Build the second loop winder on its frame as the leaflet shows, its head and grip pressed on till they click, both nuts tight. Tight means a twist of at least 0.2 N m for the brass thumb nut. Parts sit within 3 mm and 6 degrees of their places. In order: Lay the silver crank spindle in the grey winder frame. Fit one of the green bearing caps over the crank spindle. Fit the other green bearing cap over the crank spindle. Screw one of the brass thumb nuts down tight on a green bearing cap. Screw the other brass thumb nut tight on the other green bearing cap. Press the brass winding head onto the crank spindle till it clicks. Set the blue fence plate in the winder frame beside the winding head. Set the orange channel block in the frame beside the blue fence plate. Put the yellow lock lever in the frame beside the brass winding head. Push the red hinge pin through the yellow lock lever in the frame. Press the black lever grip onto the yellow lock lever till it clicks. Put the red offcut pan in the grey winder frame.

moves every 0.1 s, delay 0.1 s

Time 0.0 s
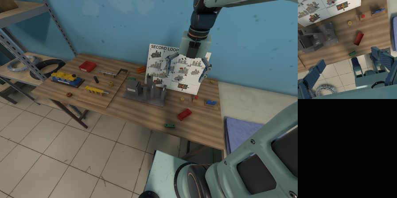C553 R540590346499600499594501465138e540502261

hold
B500501500
B501505500
B502509501
B503514502
B504518502
B505522502
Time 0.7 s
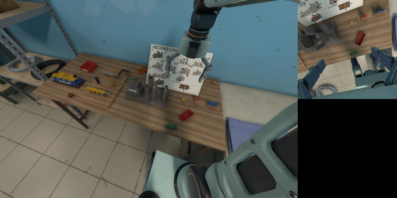C553 R540590346499600500594501465138e540502261

B505526502
B506529503
B507532503
B507533504
B507535504
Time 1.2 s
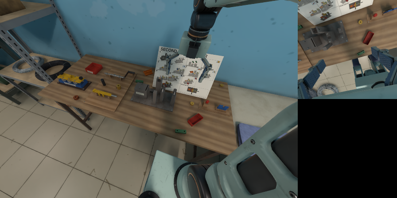C553 R540590346499600500594501465138e540502261

B508536504
B508537503
B508537503
B508537504
B507534504
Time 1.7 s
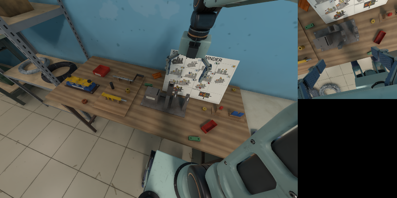C553 R540590346499600499594501465138e540502261

B507532503
B506530503
B506529503
B505525503
B505521502
